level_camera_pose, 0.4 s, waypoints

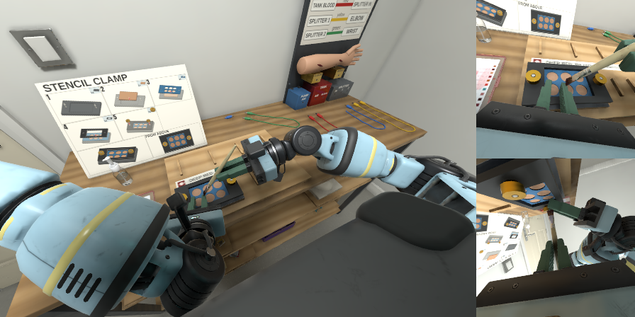R -41 302 240, -93 26 -27, 29 4 -96, 9. L -106 386 214, -20 50 85, 98 1 22, 17. Base. Head -24 46. Camera 440, 0 72 69, 100 0 0
R490576310407526473529504404009 L474597303480550585598501522017 B500500500 E500500

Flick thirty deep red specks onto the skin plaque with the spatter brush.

R491577310407526473529504404000 L474597303479550584597501523017
